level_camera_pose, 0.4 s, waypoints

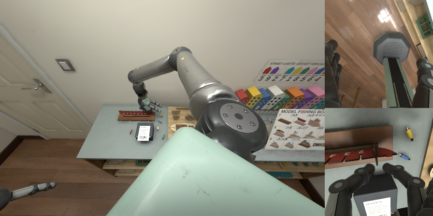R -113 654 546, 14 99 0, 99 -14 -3, 12, tips 0 -16 145, 23 102 129, 0 14 146, -23 97 134. L -432 462 -14, 0 100 0, 63 0 78, 126, tips 0 76 145, 23 -74 147, 0 -74 147, -23 -74 147. Base. Head -51 49. Camera 765, 0 75 66, 100 0 0
R472663386514599500599486497012t500500500i500500500m500500500r500500500 L392615246500600500563500578126t500500500i500500500m500500500r500500500 B500500500 E500500

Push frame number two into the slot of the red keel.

R478659386514599496597486480020t500497500i500499501m500504500r500505495 L392615247500600500563500578126 E501500
